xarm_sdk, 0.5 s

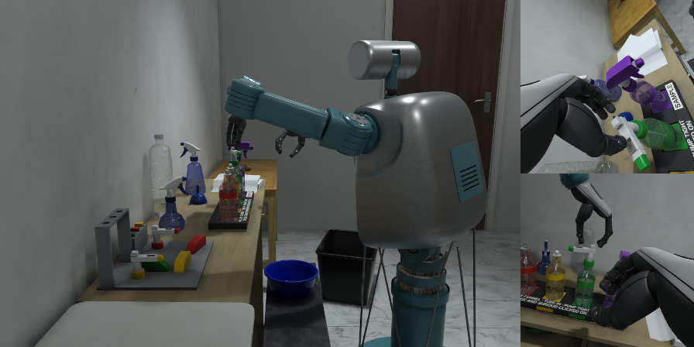R 515 42 950, -4 64 -77, 82 47 34, 32, tips 15 24 124, 21 70 125, 4 71 125. L 612 213 991, 8 17 -98, -91 41 0, 38, tips 15 -20 125, 24 -73 126, 6 -73 125. Base. Camera -570 1292 1225, 68 -70 -21, -72 -70 -2
right.set_servo_cartesian([514.8, 42.2, 949.9, 156.0, -32.5, 133.1])
right.set_gripper_position(281)
right.move_thumb(15.1, 23.5, 124.2)
right.move_index(21.4, 69.8, 125.4)
right.move_middle(4.0, 70.7, 125.5)
left.set_servo_cartesian([611.5, 212.6, 990.8, 180.0, 10.7, -114.2])
left.set_gripper_position(337)
left.move_thumb(15.1, -20.3, 124.5)
left.move_index(23.8, -73.3, 125.8)
left.move_middle(6.1, -73.5, 125.2)
base.move(0.0, 0.0, 0.0)

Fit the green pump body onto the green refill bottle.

right.set_servo_cartesian([514.9, 42.1, 950.0, 156.0, -32.5, 133.1])
right.move_thumb(15.0, 23.4, 124.2)
right.move_index(21.4, 70.0, 125.4)
right.move_middle(4.0, 70.7, 125.4)
left.set_servo_cartesian([612.1, 212.7, 991.5, 180.3, 8.8, -51.0])
left.set_gripper_position(341)
left.move_thumb(15.2, -19.9, 124.5)
left.move_index(23.9, -73.0, 125.8)
left.move_middle(6.0, -72.7, 125.1)
